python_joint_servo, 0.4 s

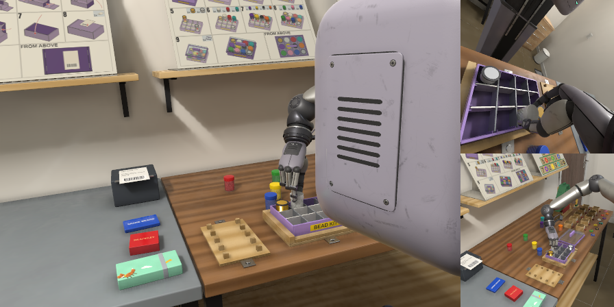R joints 110 53 43 90 -36 -68 -111, 430 -197 62, 0 0 -100, -51 86 0, 16, tips 13 19 105, 13 56 105, 5 38 54, -8 35 49. Torso joints 764. Base. Camera -136 309 367, 83 -50 -26, -53 -85 -7
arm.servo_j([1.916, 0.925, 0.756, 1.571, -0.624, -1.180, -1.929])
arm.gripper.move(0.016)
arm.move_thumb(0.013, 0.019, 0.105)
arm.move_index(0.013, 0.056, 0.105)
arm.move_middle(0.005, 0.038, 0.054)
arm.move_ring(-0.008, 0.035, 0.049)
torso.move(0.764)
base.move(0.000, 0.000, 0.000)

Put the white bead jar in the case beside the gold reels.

arm.servo_j([1.888, 0.915, 0.754, 1.557, -0.622, -1.160, -1.946])
arm.gripper.move(0.017)
arm.move_thumb(0.013, 0.017, 0.105)
arm.move_index(0.013, 0.058, 0.106)
